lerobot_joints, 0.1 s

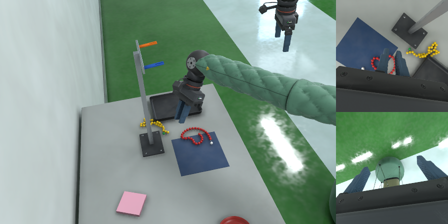R joints 114 51 -91 121 -69 97 -109, 615 -183 217, 0 0 -100, 0 -100 0, 110. L joints 105 21 -105 69 79 -82 83, 1038 121 115, 37 26 -89, 57 -82 0, 16. Torso joints 460. Camera 1014 1005 879, 6 -77 -64, -100 0 -9
{"right_j1.pos": 113.6, "right_j2.pos": 50.7, "right_j3.pos": -91.2, "right_j4.pos": 120.7, "right_j5.pos": -68.8, "right_j6.pos": 96.8, "right_j7.pos": -108.9, "right_grip.pos": 100, "left_j1.pos": 104.7, "left_j2.pos": 20.7, "left_j3.pos": -104.9, "left_j4.pos": 68.7, "left_j5.pos": 78.8, "left_j6.pos": -82.0, "left_j7.pos": 83.2, "left_grip.pos": 14, "t1.pos": 460.4}

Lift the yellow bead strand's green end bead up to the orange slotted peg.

{"right_j1.pos": 113.6, "right_j2.pos": 50.7, "right_j3.pos": -91.2, "right_j4.pos": 120.7, "right_j5.pos": -68.8, "right_j6.pos": 96.8, "right_j7.pos": -108.8, "right_grip.pos": 100, "left_j1.pos": 102.5, "left_j2.pos": 15.4, "left_j3.pos": -105.9, "left_j4.pos": 61.1, "left_j5.pos": 75.4, "left_j6.pos": -81.3, "left_j7.pos": 85.8, "left_grip.pos": 14, "t1.pos": 460.3}
